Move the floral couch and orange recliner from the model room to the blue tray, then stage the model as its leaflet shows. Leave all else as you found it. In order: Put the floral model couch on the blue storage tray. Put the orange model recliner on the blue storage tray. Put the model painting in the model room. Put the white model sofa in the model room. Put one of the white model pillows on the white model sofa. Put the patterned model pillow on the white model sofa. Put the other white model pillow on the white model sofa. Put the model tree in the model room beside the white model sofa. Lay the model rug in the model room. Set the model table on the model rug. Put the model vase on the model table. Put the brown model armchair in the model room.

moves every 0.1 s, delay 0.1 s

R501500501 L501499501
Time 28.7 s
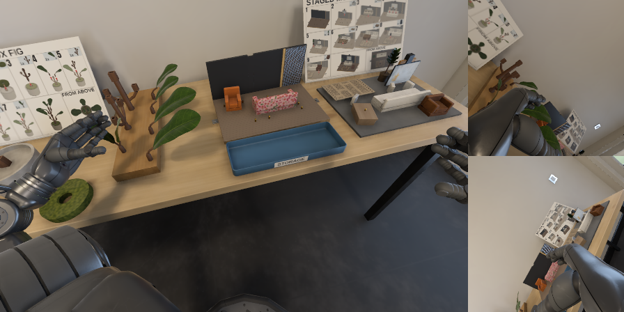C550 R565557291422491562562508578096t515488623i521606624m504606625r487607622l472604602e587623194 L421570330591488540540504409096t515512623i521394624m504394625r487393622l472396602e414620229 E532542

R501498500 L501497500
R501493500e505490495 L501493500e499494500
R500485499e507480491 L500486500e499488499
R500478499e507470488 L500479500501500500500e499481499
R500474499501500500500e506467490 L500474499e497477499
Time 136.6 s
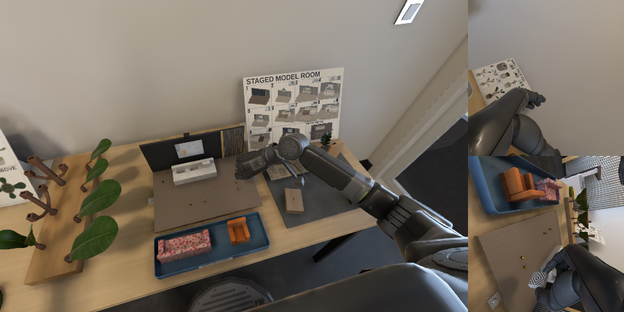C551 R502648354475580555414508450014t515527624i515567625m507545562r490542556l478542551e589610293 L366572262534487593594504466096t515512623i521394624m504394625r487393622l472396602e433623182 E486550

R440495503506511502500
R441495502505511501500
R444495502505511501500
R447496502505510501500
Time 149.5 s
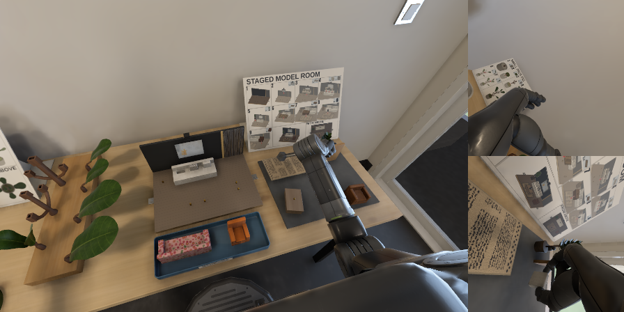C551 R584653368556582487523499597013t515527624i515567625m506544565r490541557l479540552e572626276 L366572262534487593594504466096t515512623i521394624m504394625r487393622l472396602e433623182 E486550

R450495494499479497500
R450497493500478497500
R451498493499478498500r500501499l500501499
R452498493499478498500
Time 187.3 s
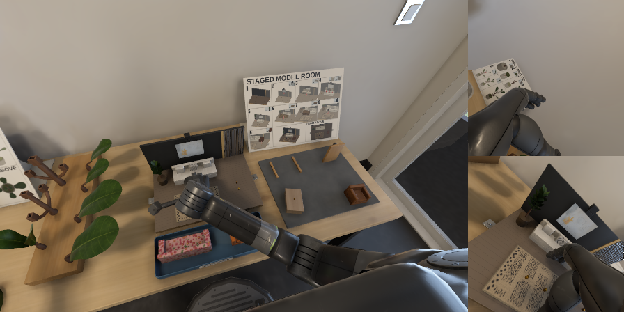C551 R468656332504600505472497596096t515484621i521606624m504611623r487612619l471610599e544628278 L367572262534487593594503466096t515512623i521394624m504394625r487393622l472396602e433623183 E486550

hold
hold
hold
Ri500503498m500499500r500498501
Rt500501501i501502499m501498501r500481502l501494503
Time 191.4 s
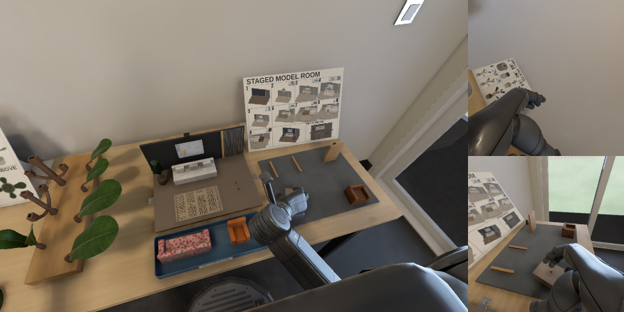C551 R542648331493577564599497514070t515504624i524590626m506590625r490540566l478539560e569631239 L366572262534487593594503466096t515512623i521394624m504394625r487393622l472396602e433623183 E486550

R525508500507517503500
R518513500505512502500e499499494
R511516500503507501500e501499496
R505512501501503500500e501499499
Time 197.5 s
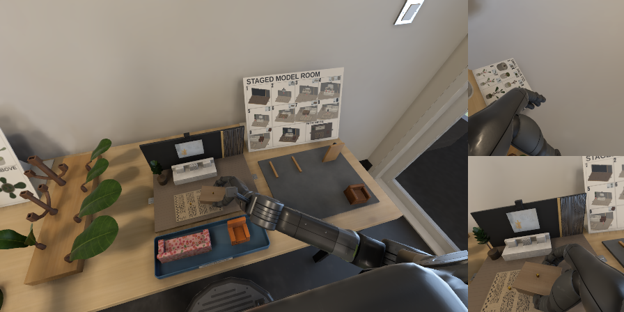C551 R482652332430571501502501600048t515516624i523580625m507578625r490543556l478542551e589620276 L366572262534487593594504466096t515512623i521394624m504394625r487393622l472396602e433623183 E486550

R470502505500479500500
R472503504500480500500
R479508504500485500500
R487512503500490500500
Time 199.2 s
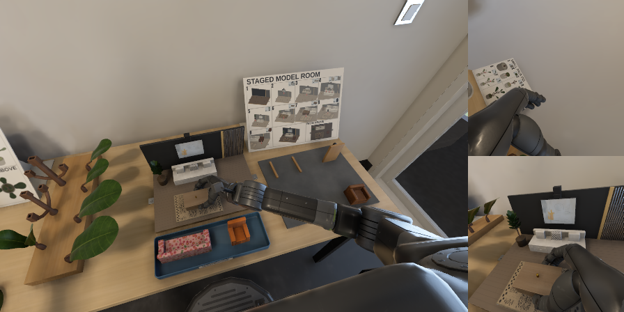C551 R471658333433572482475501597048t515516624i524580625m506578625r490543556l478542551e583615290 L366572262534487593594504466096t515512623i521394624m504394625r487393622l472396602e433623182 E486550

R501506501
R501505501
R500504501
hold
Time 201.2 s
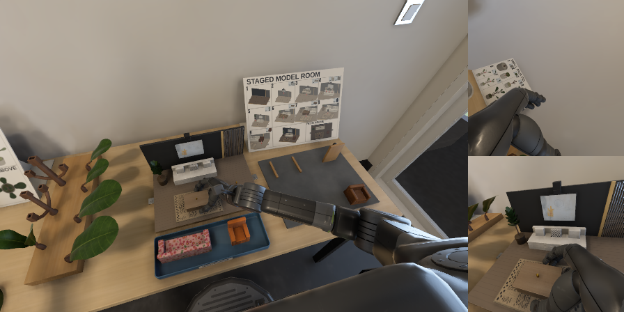C551 R471660333433572482475501597068t515506624i524587625m507591625r490541564l478540558e582616290 L366572262534487593594504466096t515512623i521394624m504394625r487393622l472396602e433623183 E486550

R500481501m499498500
R500477501m500497500r500500501e505493508
R500479501r500499501l501499501e504493508
R500488501500500500500e503495505
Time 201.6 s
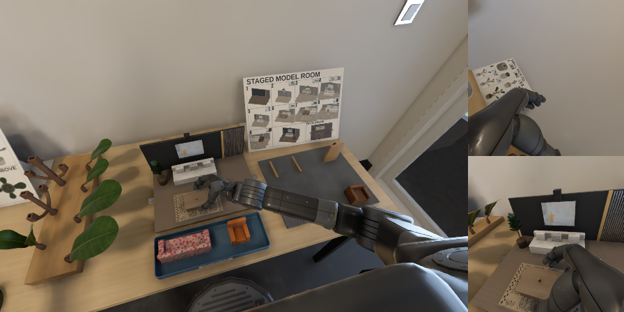C551 R471655333433572482475501597067t515506624i524587625m506589626r490541566l478540559e583615291 L366572262534487593594503466096t515512623i521394624m504394625r487393622l472396602e433623182 E486550

Rm500499500
hold
hold
R501500501i499501500m500499499
Rt500496501i497506501m499488496
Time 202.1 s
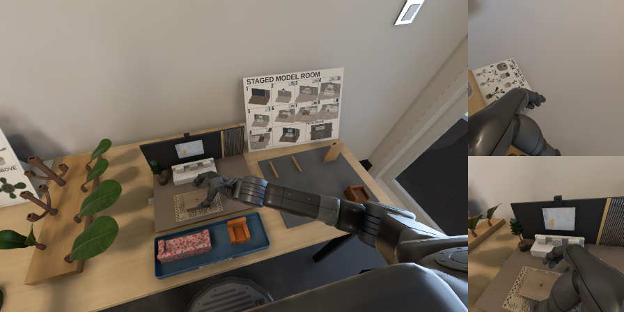C551 R471652333433572482475501597066t515506624i524587625m506587625r490540566l479539560e584613292 L366572262534487593594504466096t515512623i521394624m504394625r487393622l472396602e433623182 E486550

Rt500489500i495513500m499466480
Rt500485499i493515499m500461462
Rt500487498i494512498m501471459
hold
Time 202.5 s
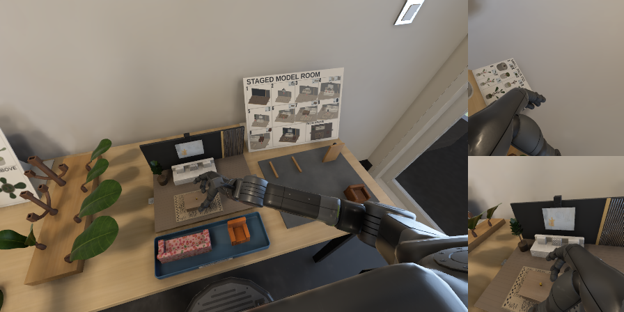C551 R471652333433572482475501597067t515493624i518602625m505549596r490540566l479539560e584613292 L366572262534487593594504466096t515512623i521394624m504394625r487393622l472396602e433623182 E486550

hold
Rm500499494
Rm500500495
hold
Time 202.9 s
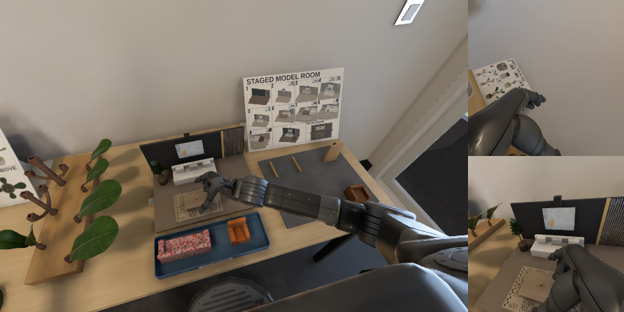C551 R471652333433572482475501597070t515488623i515604624m506543576r490540566l479539560e584613292 L366572262534487593594504466096t515512623i521394624m504394625r487393622l472396602e433623182 E486550

hold
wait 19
R510498506500502500500t500507502i499498501
R522496511500504499500t500513501i499492501
R536493518500507499500t500516501i500488501
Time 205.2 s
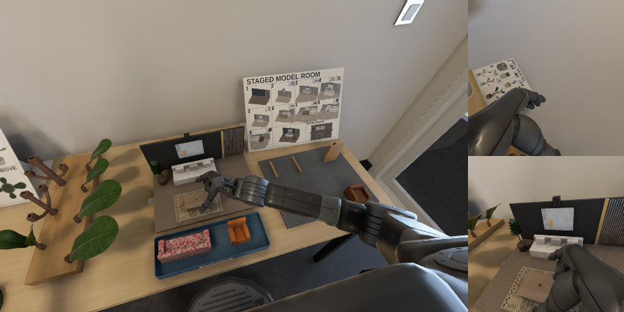C551 R474651334433573484477501597062t515494624i515601625m506543574r490540566l479539560e586613292 L367572262534487593594503466096t515512623i521394624m504394625r487393622l472396602e433623182 E486550

R544492521499508499500t500512500i500487500
R550490524499509499500t500511500i500489500
R553490525500509498500t500513500i500488500e535477495
R554490525500510498500t500513500i500488500e534475495
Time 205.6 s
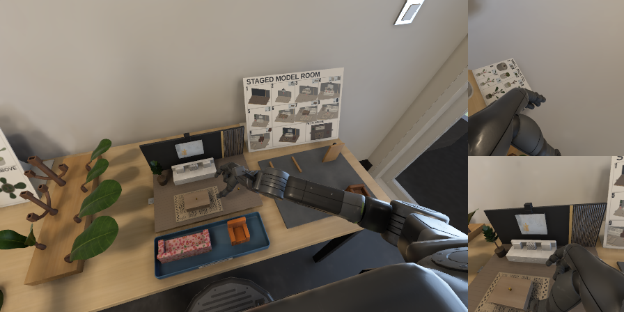C551 R489648341433573490487502599041t515509624i515587625m506543574r490540566l479539560e595608290 L366572262534487593594504466096t515512623i521394624m504394625r487393622l472396602e433623182 E486550

R553490525500510498500t500511500i500488500
R553490526499510498500t500505500
R553490526499510498500i501495499r500500499l500500499
R554490527500510498500t500499500i500498500
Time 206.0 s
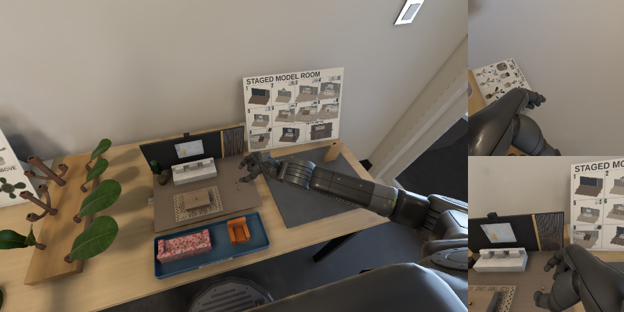C551 R511644352434575499501502600022t515520625i515573625m506543574r490540566l479539560e609596287 L366572262534487593594504466096t515512623i521394624m504394625r487393622l472396602e433623182 E486550

R553490526500510499500t500503500i500497500
R553490526500510498500t501505499i500495500m500500499
R552490526500510498500t500502500i500499500m500501500r500500501l500500501e519471495
R553490526500510498500t500504499i500497499
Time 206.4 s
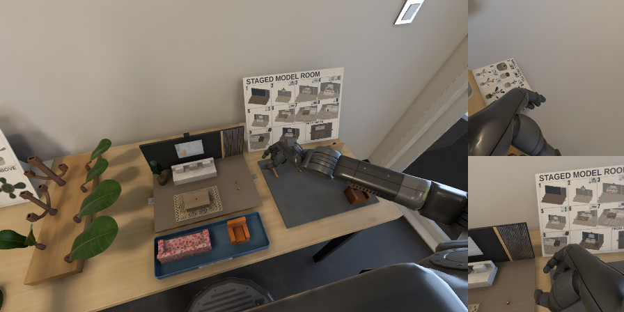C551 R529641361436577507513502599018t515523624i515569625m506543573r490540565l479539559e615589285 L366572262534487593594504466096t515512623i521394624m504394625r487393622l472396602e432623182 E486550

R552490525499509498500t501509498i501491498m500500498r500501498l500501498
R553490525499510498500t500502500i500498500m500500501r500501500l500501500
R553490526500510498500t500505499i500494499m500500499r500500498l500500499
R553490526500510498500t499495501i499506501m500500502r500500501l500500501
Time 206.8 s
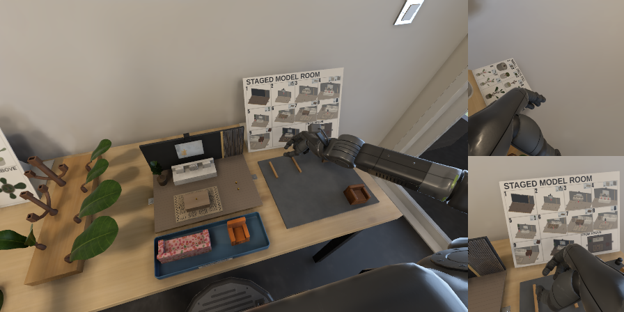C551 R549637370439578514525503597011t516528623i516565624m507543573r490541565l479540559e621579283 L366572262534487593594504466096t515512623i521394624m504394625r487393622l472396602e433623182 E486550

R552490526500510498500
R552489526500510498500
R552490525500510498500
R552490525500510498500
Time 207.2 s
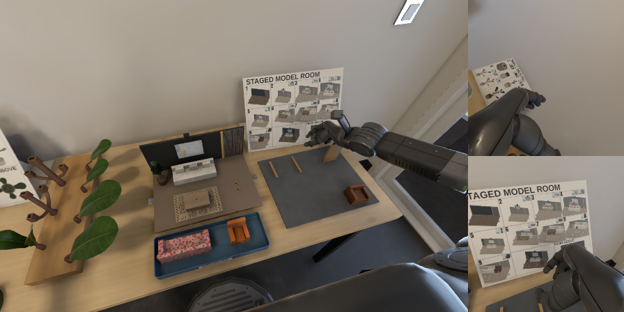C551 R569634380443579522537502593017t515525624i515570625m507543575r490541566l478539559e624573282 L366572262534487593594504466096t515512623i521394624m504394625r487393622l472396602e432623183 E486550

R552491525500510498500
R553494526500510498500
R552500526499510498500
R550512525499510498500
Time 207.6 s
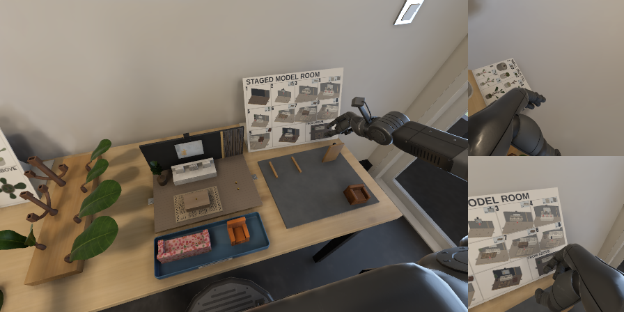C551 R589631390448581528549501587017t515524624i515570625m507544575r490541566l478539559e624570283 L366572262534487593594504466096t515512623i521394624m504394625r487393622l472396602e432623183 E486550

R545523523500509498500
R535535518500507498500e486519515
R524541513500505499500
R513543507500503499500
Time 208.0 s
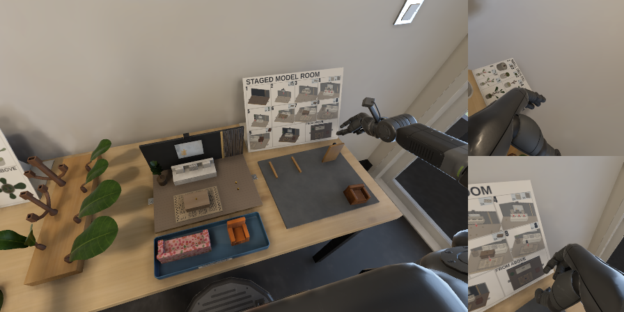C551 R606642398453582533558501581017t515524624i515570625m507544575r490541566l478539559e619577289 L366572262534487593594504466096t515512623i521394624m504394625r487393622l472396602e432623182 E486550

R506538504
R502532502500501499500
R501523502
R500514501
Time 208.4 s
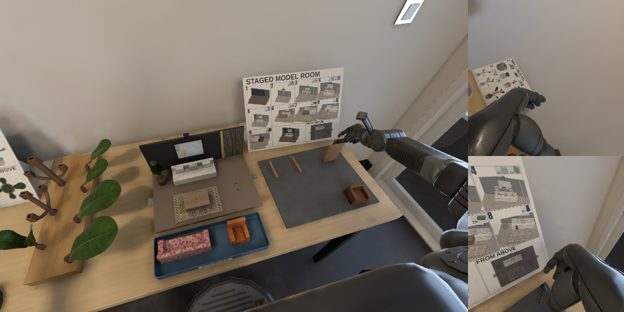C551 R608655399453582534559500581017t515524624i515570625m507544575r490541566l478539559e614584292 L366572262534487593594504466096t515512623i521394624m504394625r487393622l472396602e432623182 E486550

hold
hold
hold
hold
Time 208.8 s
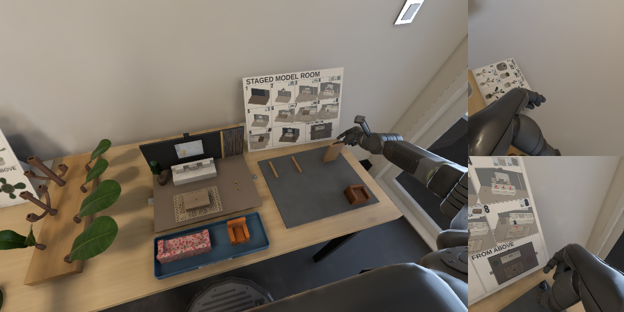C551 R608656399454582534559500580017t515524624i515570625m507544575r490541566l478539559e613585292 L366572262534487593594504466096t515512623i521394624m504394625r487393622l472396602e432623182 E486550

hold
R498499500
R497499500
hold
hold
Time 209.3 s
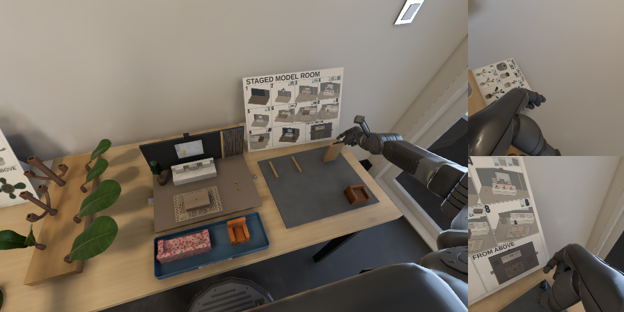C551 R608656399454582534559500580017t515524624i515570625m507544575r490541566l478539559e613585292 L366572262534487593594504466096t515512623i521394624m504394625r487393622l472396602e432623182 E486550

hold
R500509501
R500518501
R500523501
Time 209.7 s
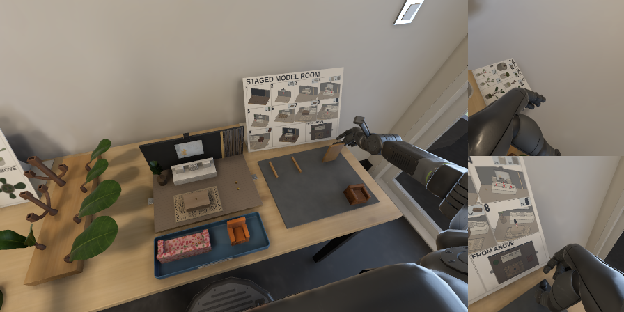C551 R608658399454582534559500580017t515524624i515570625m507544575r490541566l478539559e613585292 L366572262534487593594504466096t515512623i521394624m504394625r487393622l472396602e432623182 E486550

R500518501
R500511501
hold
hold
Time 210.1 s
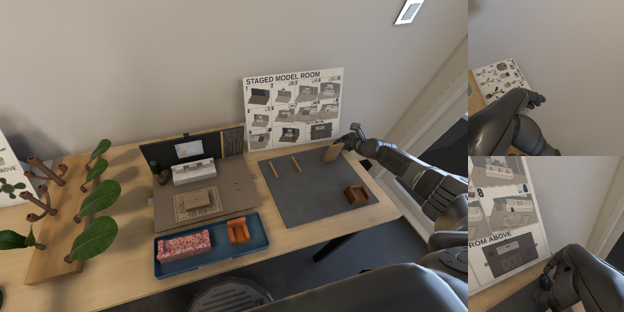C551 R608664399454582534559500580018t515524624i515570625m507544575r490541566l478539559e609590293 L366572262534487593594504466096t515512623i521394624m504394625r487393622l472396602e432623182 E486550

hold
R499501501
Rt499504500i500496500
hold
Ri500496500
Rt499504500i500501500
